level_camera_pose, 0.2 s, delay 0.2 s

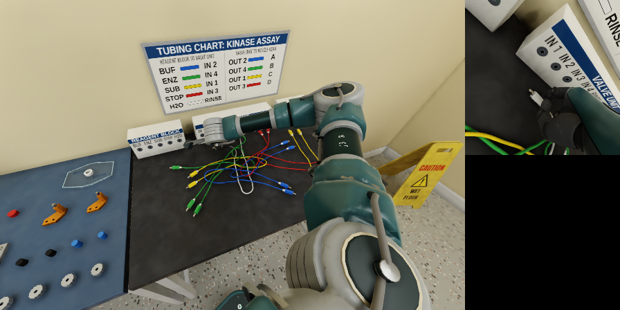R -33 522 512, 27 96 2, -18 3 98, 0, tips 33 78 95, 29 111 121, 6 41 63, -10 38 59, -22 37 54. Base. Head -41 46. Camera 539, 0 72 69, 100 0 0
R492630378527596502482503598000t500500500i500500500m500500500r500500500l500500500 B500500500 E500500

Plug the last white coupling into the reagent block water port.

R491630370527596501482504598000
